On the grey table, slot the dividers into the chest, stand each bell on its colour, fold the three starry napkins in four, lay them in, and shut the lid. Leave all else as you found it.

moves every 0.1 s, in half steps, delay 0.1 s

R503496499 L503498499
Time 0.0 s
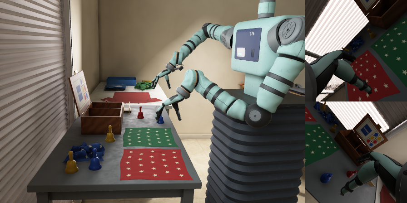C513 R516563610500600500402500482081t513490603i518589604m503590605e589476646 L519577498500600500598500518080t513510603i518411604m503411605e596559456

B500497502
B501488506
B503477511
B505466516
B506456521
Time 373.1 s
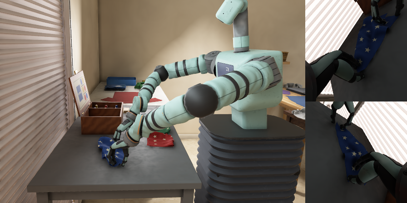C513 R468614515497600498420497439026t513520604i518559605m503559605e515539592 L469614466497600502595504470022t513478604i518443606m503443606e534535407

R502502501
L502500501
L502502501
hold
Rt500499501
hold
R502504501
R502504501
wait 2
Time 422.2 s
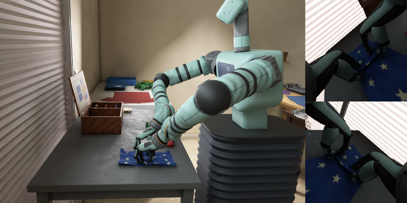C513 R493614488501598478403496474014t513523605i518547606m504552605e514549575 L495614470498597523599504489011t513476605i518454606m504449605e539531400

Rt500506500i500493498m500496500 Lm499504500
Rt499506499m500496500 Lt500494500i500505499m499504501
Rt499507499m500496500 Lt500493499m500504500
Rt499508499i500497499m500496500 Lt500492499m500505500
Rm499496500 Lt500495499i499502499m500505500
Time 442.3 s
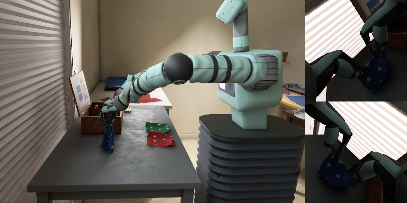C513 R453587517495597477404489474000t513530605i518541605m504543604e516537598 L455587499491597522599511489000t514470605i519458605m504457605e520517430

R529514501501500504500 L529514501501500504500
R529514501499500504500 L529514501500500506500
R525512501500500506500 L527514502500500506500
R522510503500500506500 L523512501500500506500
R516508501499500504500 L517508499
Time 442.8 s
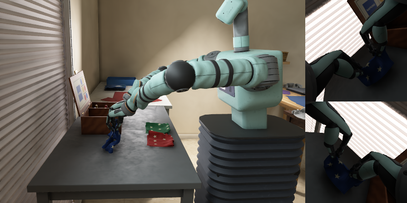C513 R460591518490597477405484474000t513530605i518541605m504543604e519542601 L461591500486597522598517489000t514470605i519458605m504457605e522522426

R511504499 L511504499499500502500
L506500500499500502500
hold
hold
R504496501
hold
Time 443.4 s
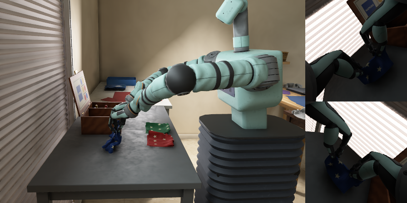C513 R461592518489597476405483474000t513530605i518541605m504543604e520543601 L463592500485596522598518489000t514470605i519458605m504457605e522523426

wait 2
L504496499
R508498500501500503500 L508496500499500502500
R516498501501500504500 L516498501499500504500
R525500501500500506500 L525500501498500506500
R533502502500500508500 L533504502500500506500
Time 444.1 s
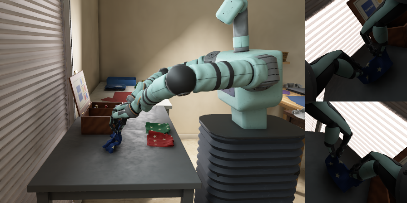C513 R463592518488596477405481474000t513530605i518541605m504543604e520544602 L464592500484596521598519489000t514470605i519458605m504457605e522524425

R537506503499500510500 L535508501500500508500e504516493
R535510502499500510500 L535510501499500510500
R532512504499500510500 L535512502499500510500
R533514502499500510500 L533514502499500510500
R531518501499500510500 L531518501499500510500
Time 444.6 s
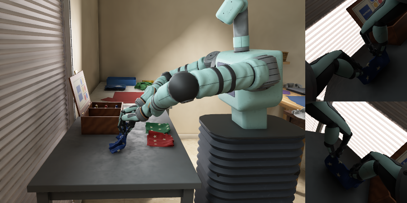C513 R472595519478594476408472475000t513530605i518541605m504543604e527552606 L474595500475595521595528489000t514470605i519458605m504457605e524531422

R531518501500500508500 L531520501499500510500
R530520503501500509500e517522505 L529520503500500508500
R529522503499498510500e517522505 L529520503500500508500
R527522502499500510500e522526505 L529522501499500510500
R527522502499500510500 L527522500499500510500
